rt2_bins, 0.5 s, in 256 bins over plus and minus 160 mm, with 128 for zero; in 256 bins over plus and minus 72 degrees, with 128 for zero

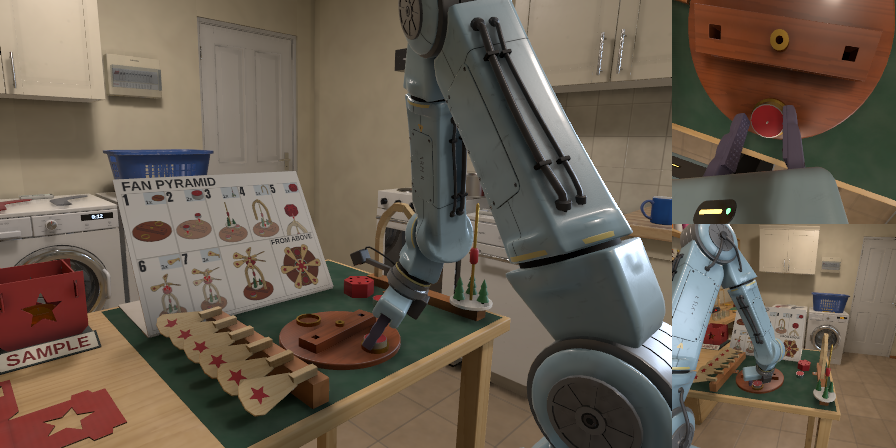R 434 -104 894, 41 23 -88, 49 -87 0, 41. Camera -37 407 1208, 74 -65 -19, -66 -75 1

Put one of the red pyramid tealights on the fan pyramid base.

0 130 125 136 128 128 128 94
